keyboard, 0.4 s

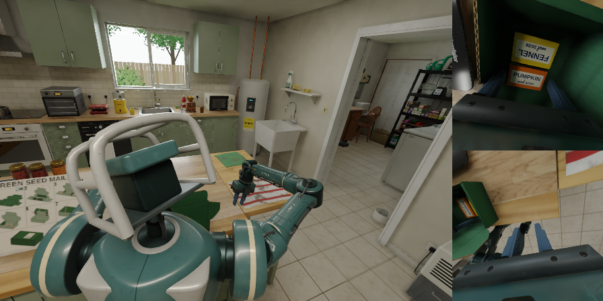R 102 636 761, -19 98 -9, 91 21 36, 30. L -161 741 718, 1 100 -4, 39 -4 -92, 85. Base. Camera 770, 3 42 91, 100 -6 0

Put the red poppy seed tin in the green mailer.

L> a43 r79 s6
